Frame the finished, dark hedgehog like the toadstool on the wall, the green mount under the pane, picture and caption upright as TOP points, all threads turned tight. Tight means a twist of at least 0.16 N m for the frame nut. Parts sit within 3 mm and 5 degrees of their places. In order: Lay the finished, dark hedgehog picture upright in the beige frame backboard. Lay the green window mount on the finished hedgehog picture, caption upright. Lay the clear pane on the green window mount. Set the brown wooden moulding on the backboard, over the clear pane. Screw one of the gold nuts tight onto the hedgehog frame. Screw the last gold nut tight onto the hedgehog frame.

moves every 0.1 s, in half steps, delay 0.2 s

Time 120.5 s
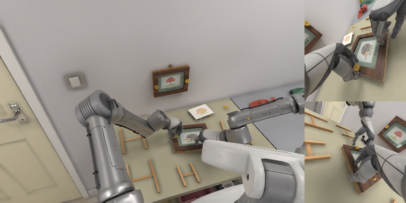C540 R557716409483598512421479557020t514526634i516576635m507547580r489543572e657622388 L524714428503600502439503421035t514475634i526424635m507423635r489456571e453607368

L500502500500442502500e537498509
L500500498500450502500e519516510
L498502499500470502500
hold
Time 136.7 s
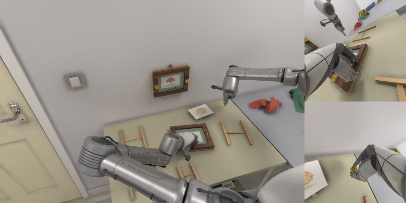C540 R606706486502600504549496587009t516533634i516568635m507548568r488547560e666626424 L541715407513598515434520428034t514475634i526425636m507424635r489457571e455629339

R457500439498438501500t500510497
R457500439498438501500t500510497 Lm501496503
R457500439498438501500t500510497
R457500439499438502500t500510497
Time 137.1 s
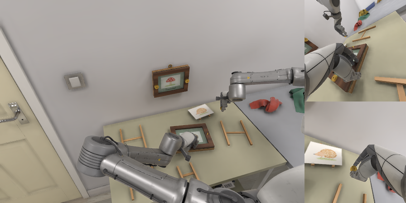C540 R597705472501600504503496600009t516533634i516568635m507548568r488547560e674623422 L541716407513598515433520428035t514475634i526423636m507425635r489457571e455629340

R457500439499436502500t500510497 Li500499500
R457498439498436501500t500510497 Lm500495503
R457498439498438501500t500510497 Li499500500m500495504
R455500439499438502500t500510498
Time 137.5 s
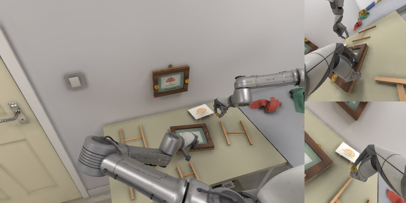C540 R587705458499600503457497590009t516533634i516568635m507548568r488547560e679622421 L541716407513598515433520428035t514475634i526422636m507425635r489457571e455629340

R457502439497440503500t500510498e490498503 Li499501500
R458502441496442501500t500510497e483502505
R459500445499454502500t500510497 Li500502500m501494504
R462504450499470502500t500510497
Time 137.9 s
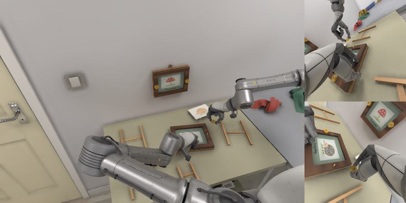C540 R578705444498600502421497561009t516533634i516568635m507548568r488547560e678621421 L542716407513598515433520428035t514475634i526422635m507425635r489457571e455629340

R474508465498484501500t500510497
R487510483498492501500t499510497
R496508493t499510497 Li499503500
Rt499510497 Lm501493504
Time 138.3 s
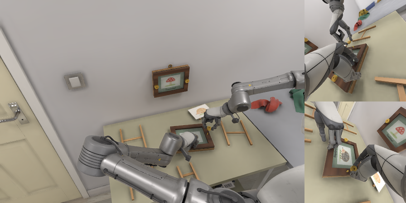C540 R570706434498600501408497539009t516533634i516568635m507548568r488547560e674623422 L541716407513598515433520428035t514475634i526422636m507425635r489457571e455629340

Rt499510497 Li499504500
Rt499510497
R500502500t499510497
R500508500t499510497 Li499505500
R502516499501500498500t499510497 Lm500493505
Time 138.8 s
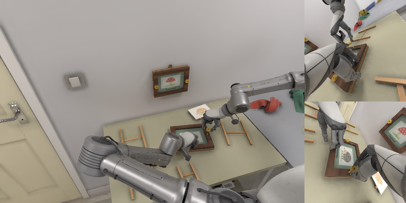C540 R569707433497600500407497538009t516533634i516568635m507548568r488547560e674624422 L541716407513598515434520428035t514475634i526423636m507425635r489457571e455629340

R502518499t499510497 Li499505499
R502516499t499510497 Li499505499m501492504
R502514499t499510498 Li499505499m501492504
R500512500t499510498
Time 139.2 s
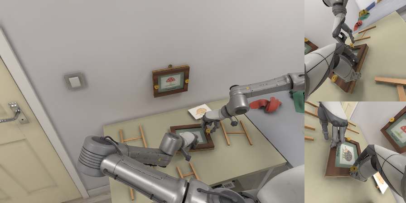C540 R569710433498600501407498537009t516533634i516568635m507548568r488547560e673625423 L542715407513598515434520428034t514475634i525424636m507425635r489457571e455629340

R499510498t499510497 Lm501491504
R499508498t499510497 Li500504499
R500506500t499510497
Rt499510497
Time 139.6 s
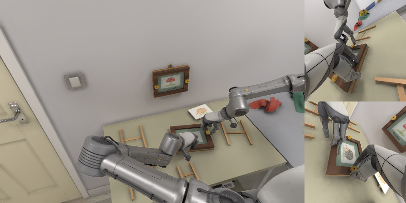C540 R569713433498600501407498538009t516533634i516568635m507548568r488547560e672627423 L541715407513598515434520428034t514475634i525424636m507425635r489457571e455629340

Rt499511497i502491498
Rt499510497
R502502499t499508498i501493498 Lm500491504
R506504498502500508500t500503499i500498499 Lm500490504
R512506499507500519500t500499500i499500500
R515510502511500526500
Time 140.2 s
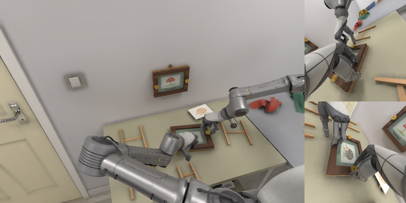C540 R569713433498600501407497538009t516533634i517568635m507548568r488547560e672627423 L541715407513598515434520428034t514475634i526425635m507425635r489457571e455629340

R516512504512500530500t500498500i500499499
R524510504510500530500t500498500i501499499
R532508504509500525500t499496500i500501499
R540506504505500513500t499493500i501503499m500499504r500498503
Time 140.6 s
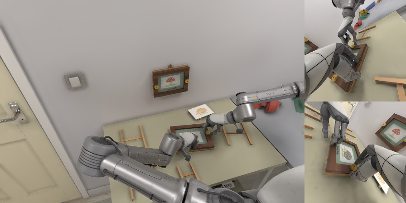C540 R571715434478597509410476536013t516532634i516572635m507548568r488547560e682635421 L541716407513598515434520428034t514475634i526424635m507424635r489457571e455629340

R541502500t499493500i501502499m500499507r500499505
R535500483i501500500m500498508r501499506
R524500465m500500507r501499506
R501502458r500499505
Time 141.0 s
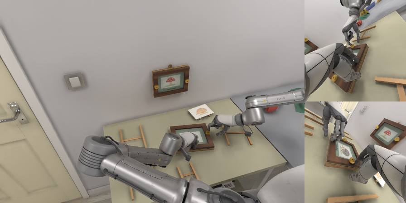C540 R579716434470595512412468535022t514525634i516579635m507547573r489546564e694641416 L541716407513598515434520428034t514475634i525425635m507425635r489457571e455629340

R477500460i501501501m500500502r500498504 Lm501489504
R464500482i500501500m500500502
R460500506
R469500525
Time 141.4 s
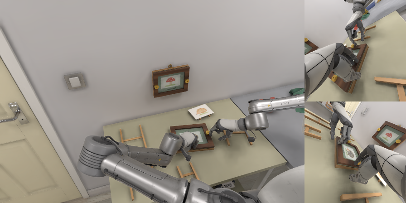C540 R578716426470595512412468535022t514524634i517577635m507547579r489544570e697646414 L541716407513598515434520428034t514475634i525424635m507425635r489457571e455629340

R482500536i499505501
R502500539i499505501
R519498534i499501500 Lm500490505
R532498520i499499500
